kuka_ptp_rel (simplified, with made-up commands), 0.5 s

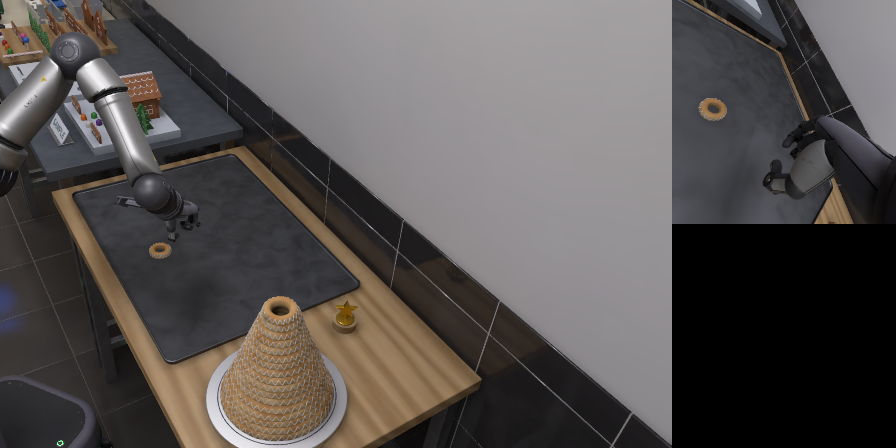R joints 138 17 -72 123 -85 65 43, 274 -459 150, 0 0 -100, 100 -7 0, 12, tips 15 22 90, 14 57 92, 6 36 62, -9 34 55. Torso joints 773. Base. Camera -652 -1095 1022, 77 23 -60, 35 -93 9

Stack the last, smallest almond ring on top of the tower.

PTP_REL {A1 -8.25, A2 2.20, A3 18.23, A4 1.78, A5 9.39, A6 -2.91, A7 -18.38}
GRIP(12.7)
